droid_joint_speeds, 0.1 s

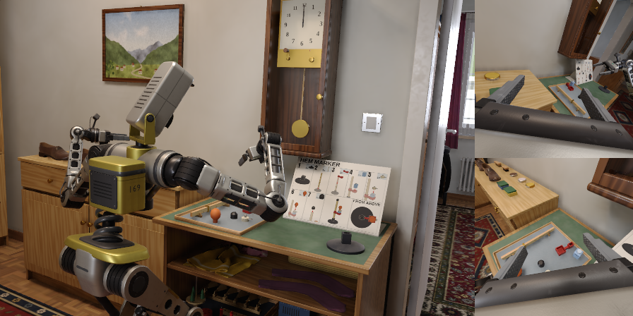R joints 55 43 -21 106 -96 77 -25, 521 -159 276, 51 70 -50, 86 -47 21, 110. L joints 1 43 68 119 -70 88 -21, 325 416 327, 83 -56 -7, -56 -83 4, 110. Torso joints 239. Base. Camera -973 -1100 570, 81 56 -16, 57 -82 4

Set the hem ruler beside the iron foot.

[0.42, -0.62, -0.87, -0.76, 0.34, 0.33, -1.27, 0.00, 0.01, 0.03, 0.00, -0.01, 0.01, 0.00, 0.03, 0.00, -0.011, 0.000, 0.000, 0.00]
